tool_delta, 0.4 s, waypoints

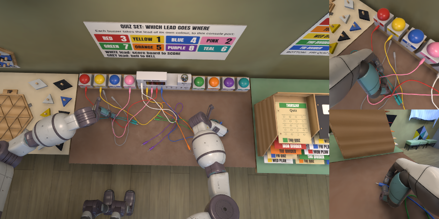R 351 1236 172, 29 90 31, 74 -1 -67, 0, tips 25 42 132, 28 67 135, 9 54 88. L -299 1153 229, 63 78 -1, 71 -58 -41, 10, tips 24 -36 133, 26 -80 135, 9 -54 93. Base. Camera 1236, 1 98 22, 100 -1 0

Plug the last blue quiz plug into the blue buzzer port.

R509500470t501504499i501497498m500500493 L500500500500500500499t500500500i500499500m500500500 B500500500
